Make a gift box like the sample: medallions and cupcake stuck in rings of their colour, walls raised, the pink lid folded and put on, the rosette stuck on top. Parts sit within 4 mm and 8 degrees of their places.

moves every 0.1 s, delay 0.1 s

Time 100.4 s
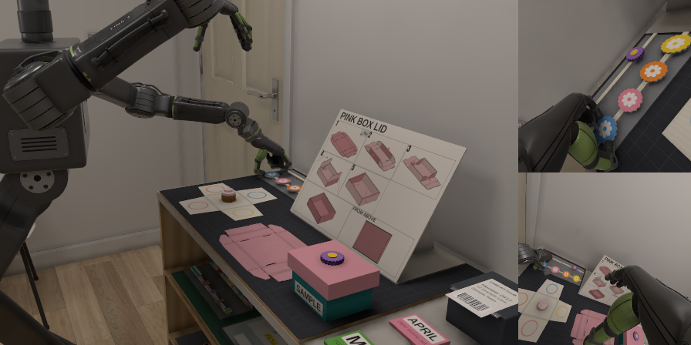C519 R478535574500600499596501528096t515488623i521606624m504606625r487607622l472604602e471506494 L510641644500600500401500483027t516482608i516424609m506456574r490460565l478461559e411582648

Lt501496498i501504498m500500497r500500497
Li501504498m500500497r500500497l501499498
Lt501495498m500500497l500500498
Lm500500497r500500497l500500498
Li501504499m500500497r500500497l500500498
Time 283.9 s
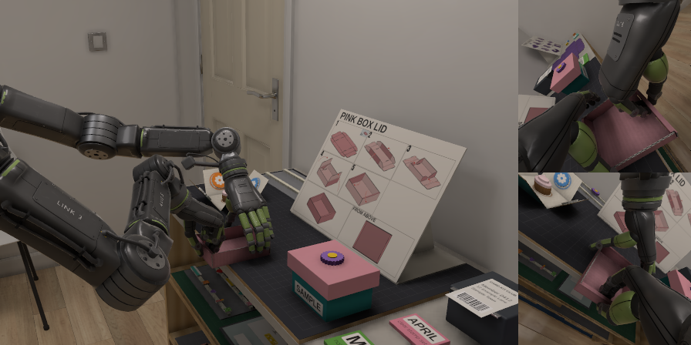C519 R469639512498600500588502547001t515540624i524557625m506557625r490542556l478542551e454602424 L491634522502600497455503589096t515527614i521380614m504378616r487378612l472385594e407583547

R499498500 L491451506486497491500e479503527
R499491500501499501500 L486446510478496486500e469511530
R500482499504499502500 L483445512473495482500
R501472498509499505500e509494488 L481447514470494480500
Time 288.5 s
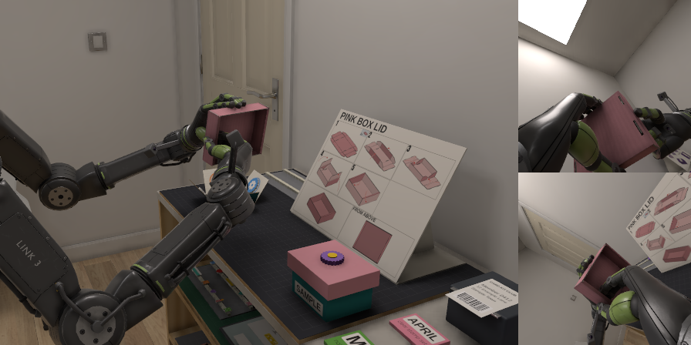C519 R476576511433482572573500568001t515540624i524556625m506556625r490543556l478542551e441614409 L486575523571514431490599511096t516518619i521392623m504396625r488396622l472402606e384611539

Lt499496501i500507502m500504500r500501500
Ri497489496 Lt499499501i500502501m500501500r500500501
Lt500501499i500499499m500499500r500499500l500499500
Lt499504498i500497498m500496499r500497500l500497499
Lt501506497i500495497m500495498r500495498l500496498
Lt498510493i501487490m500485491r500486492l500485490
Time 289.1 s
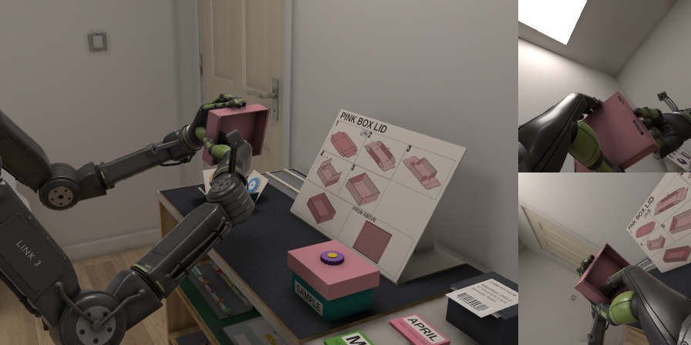C519 R476576511433482572573500568001t515540624i523556625m506556625r490543556l478542551e441614409 L486575523571514431490599511096t515522617i520391623m504392624r487393621l472400605e384611539

Li501485488m500488492l500485490
Lt499503497i501490491m500490494r500489493
Lt500498501i500497498
Li500501502l499495496
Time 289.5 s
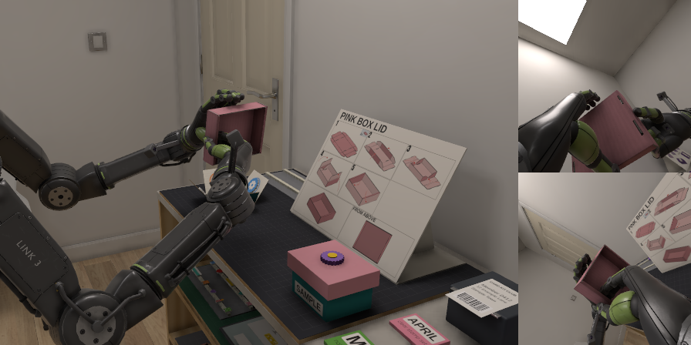C519 R476576511433482572573500568001t515540624i523556625m506556625r490543556l478542551e441614409 L486575523571515431490599511096t514530613i521377612m504380617r487380613l473386596e384611539

Lt501498500i500502502l499496496
Li500502501
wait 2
L498501501498501501500
L497502503497502502500
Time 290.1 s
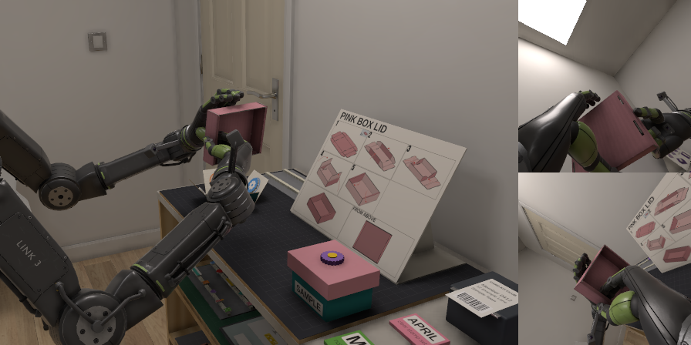C519 R476576511433482572573500568001t515540624i523556625m506556625r490543556l478542551e441614409 L486575523570514431490599511096t516523616i521380615m504379616r487378612l472385594e384611539

hold
hold
hold
Lt499502501i500505504m500506504r500507504l500506505
Lt499490507i500511508m500513508r500513508l500511509
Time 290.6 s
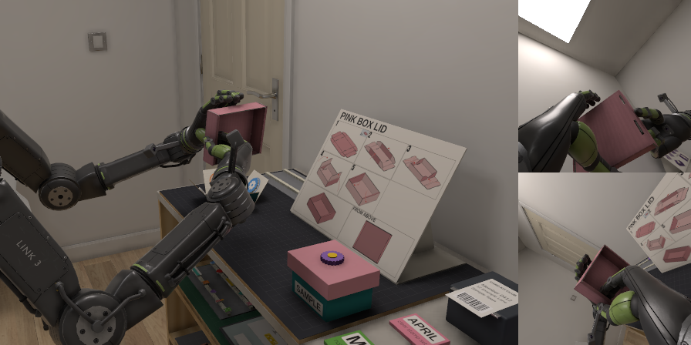C519 R476576511433482572573500568001t515540624i523556625m506556625r490543556l478542551e441614409 L486575524569514429489599508096t516523616i521380615m504379616r487378612l472385594e384611539

Li500512508l500511508
Li500514507m500513505r500511505l500513508
Lt500496501i500506502m500512502r500511502
Lt500493503m500499500r500505501l500501500
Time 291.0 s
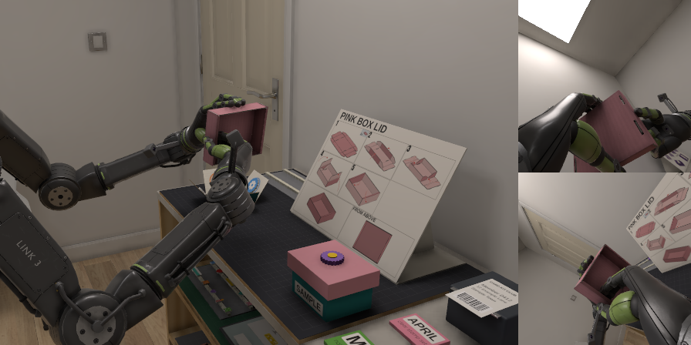C519 R476576511433482572573500568001t515540624i523556625m506556625r490543556l478542551e441614409 L486575524569514429489599508096t515518621i521390622m503392624r487392620l472399604e384611539

Lt499487504i500504501m501498499
Lr500500501
Lm501501500r500502501
Li500505502r501504501
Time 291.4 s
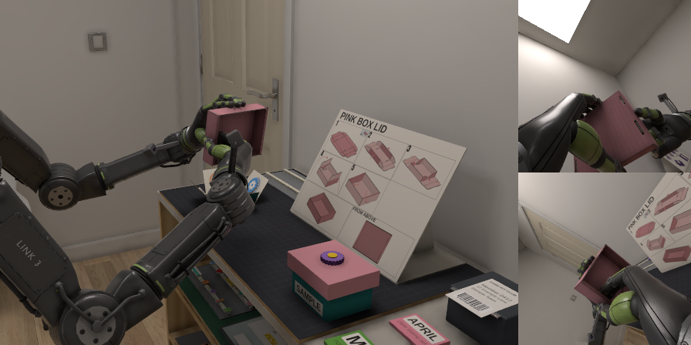C519 R476576511433482572573500568001t515540624i523556625m506556625r490543556l478542551e441614409 L486575524569514429489599508096t515516622i521390622m504391623r487392620l473401605e384611539

Lr501499500
hold
Rt501517493m500493496
Rt501513496i499492497m500495498
Rt500504499i500497499m500498499 Lt500491503m499503501r500502501
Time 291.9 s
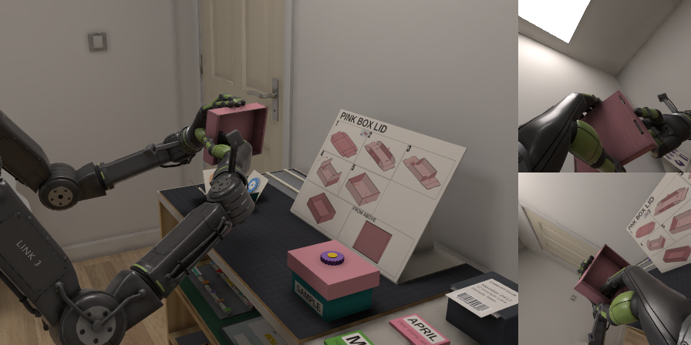C519 R476576511433482572573500568001t515540624i523556625m507556625r490543556l478542551e441614409 L486575524569514429489599508096t515515622i521389622m504391624r488390620l473401605e384611539

Rt500499500i500501500m499501500
Rt500497500i500503500m499503500
Rt500496500i500505500m500505500
Rt500488500i500511500m500511500r500500503l500498504
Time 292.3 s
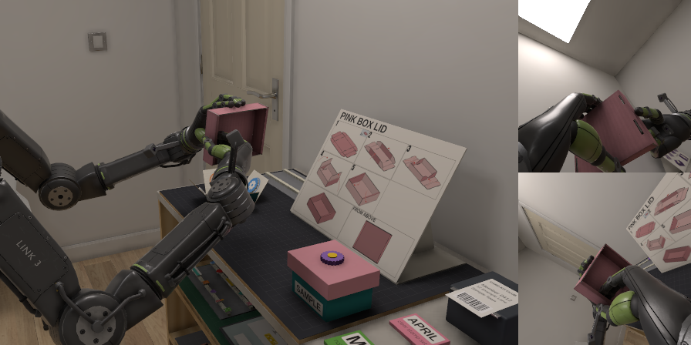C519 R476576511433482572573500568006t515537624i523558625m506558625r490543556l478542551e441614409 L486575524569514429489599508096t515516622i521389622m504391624r488391621l473401605e384611539

Ri500509500m500509500r500499504l500499503
Rt500492500i500505500r500498507l501498506
Rm500501500l501499503
Rr500500503l500500502
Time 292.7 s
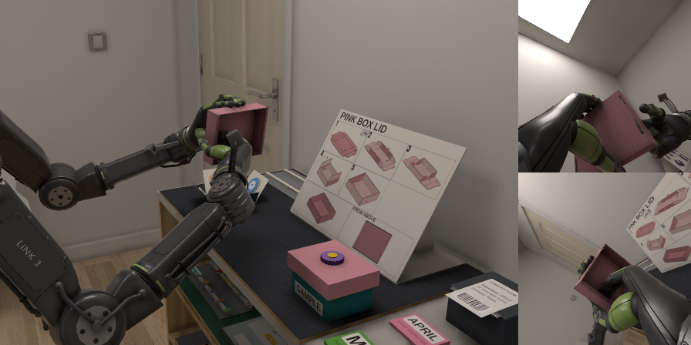C519 R476576511433482572573500568026t515526624i523567625m506568625r490541561l478540555e441614409 L486575524569514429489599508096t515516622i521389622m504391624r488391621l473401605e384611539

R499499499r500500502l500500502
R503500494r500500502l501499502
R509502489l501499503
R515504482r500500502
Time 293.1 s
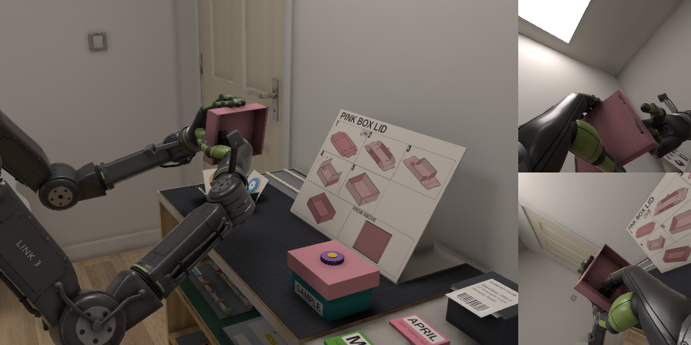C519 R477576510433482572573500568026t515526624i523567625m506567625r490541565l479539558e442614408 L486575524569514429489599508096t515516622i521389622m504391624r488391621l473401605e384611539

R519504477r500499501
R517503479
R512502485
R505501492
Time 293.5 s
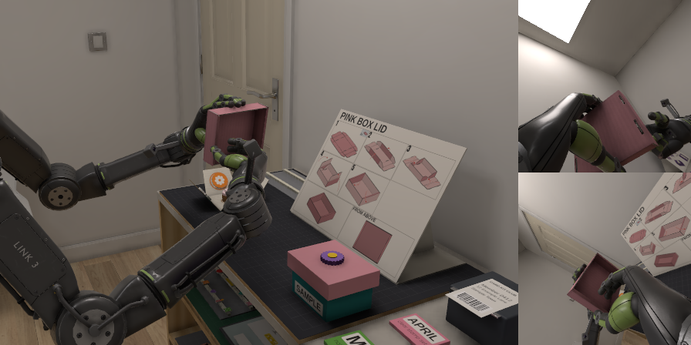C519 R485578501433482572573500568026t515526624i523567625m506567625r490540566l479539559e443613405 L486575524569514429489599508096t515516622i521389622m504391624r488391621l473401605e384611539

hold
hold
hold
hold
R492505501496504499500t500494500i500507500m500506500 L495501504499498505500t501490503i501506502r499502500
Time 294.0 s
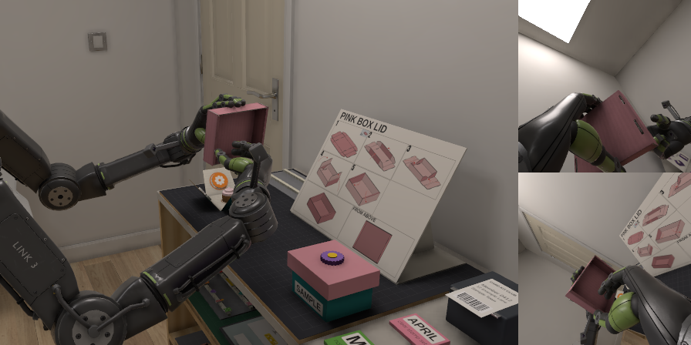C519 R486578500433482572573500568026t515526624i523567625m506567625r490540566l479539559e443612405 L486575524569514429489599508096t515516622i521389622m504391624r488391621l473400605e384611539

R483511502492509497500t500482500i500518500m500518500 L490503509498496510500
R476516502489512496500t500473500i500528500m500526500 L486505514498494514500
R472518503488514495500m500522500e488498465 L484505516499493516500t500491503r500499500
R471519503487514495500m500513500 L484505516499493517500e467496530
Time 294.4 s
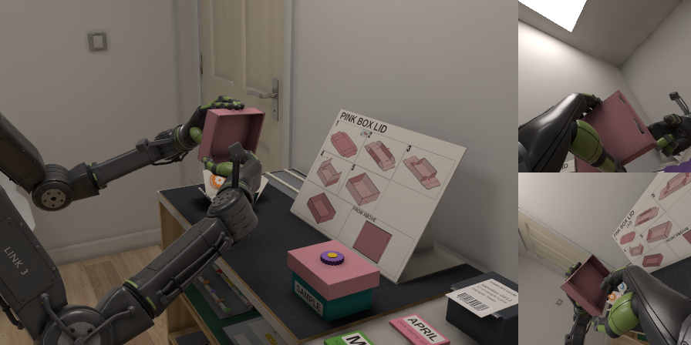C519 R479585501443494582582505557067t515506625i523589626m506588626r490540566l479539559e438614393 L482578528571524433472596505096t516515622i521390622m504391624r487391620l473400605e373613546

R472519503487514495500 L485506516498493518500
R473519503488514495500 L486506516498493517500r500502500
R473518504489513496500e467519508 L486505516498493516500
R474518504488514496500e461522518 L485505515498493517500
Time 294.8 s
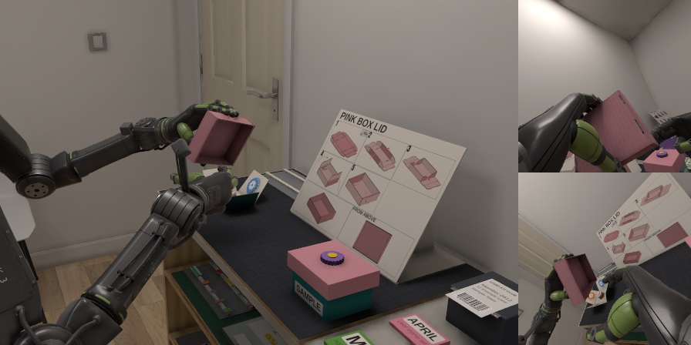C519 R467594503462514591592507538083t515498624i523596625m506596625r490540566l479539559e427618389 L476581536569540440448586498096t515516622i522389622m504391624r487391620l473400605e360607560

R473519504487515495500e453523525 L484506516498492518500r500499500
R472521504486516494500e444521530 L484507518498491520500e472448545
R471522504485516494500 L483507519497491521500
R473520503486514495500e446509527 L480508523496490524500e480464523
